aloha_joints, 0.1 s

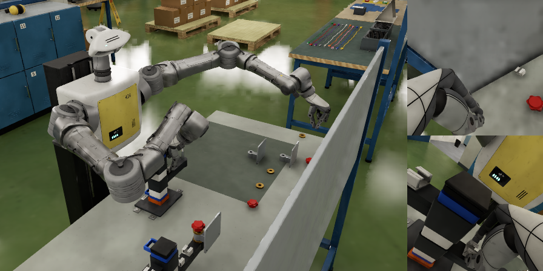R joints 79 38 -60 124 130 -91 -75, 365 -24 122, -3 1 -100, -100 1 3, 10, tips 16 33 134, 17 69 135, 7 49 67, -11 47 60. L joints 81 79 -91 76 87 -43 30, 753 575 132, 0 0 -100, -99 -16 0, 0, tips 17 -40 133, 20 -53 135, 7 -47 74, -11 -45 66. Torso joints 618. Base. Camera 1090 -985 940, -44 75 -50, 86 52 1
[1.419, 1.373, -1.583, 1.334, 1.517, -0.751, 0.529, 0.00, 0.017, -0.040, 0.133, 0.020, -0.053, 0.135, 0.007, -0.047, 0.074, -0.011, -0.045, 0.066, 1.378, 0.657, -1.045, 2.160, 2.269, -1.586, -1.305, 0.09, 0.016, 0.033, 0.134, 0.017, 0.069, 0.135, 0.007, 0.049, 0.067, -0.011, 0.047, 0.060, 0.618, 0.000, 0.000, 0.000]

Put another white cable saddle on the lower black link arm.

[1.419, 1.374, -1.583, 1.334, 1.516, -0.751, 0.529, 0.00, 0.018, -0.044, 0.132, 0.020, -0.055, 0.135, 0.007, -0.047, 0.075, -0.011, -0.045, 0.066, 1.368, 0.655, -1.052, 2.164, 2.256, -1.583, -1.308, 0.00, 0.018, 0.062, 0.123, 0.021, 0.041, 0.124, 0.007, 0.048, 0.068, -0.011, 0.046, 0.060, 0.617, 0.000, 0.000, 0.000]
